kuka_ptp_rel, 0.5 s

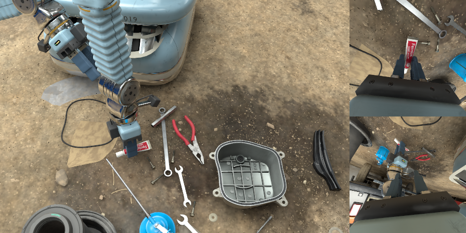R joints 58 108 69 143 41 -67 170, 381 45 221, 35 68 -65, -90 5 -43, 34. L joints -24 71 -27 109 165 4 155, 497 140 48, 20 5 -98, 79 58 19, 20. Torso joints 21. Camera 880 337 844, -54 -10 -84, -18 98 0

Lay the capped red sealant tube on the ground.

L: PTP_REL {A1 0.63, A2 4.28, A3 -0.19, A4 -3.30, A5 -0.03, A6 0.14, A7 1.55}
L: GRIP(17.9)
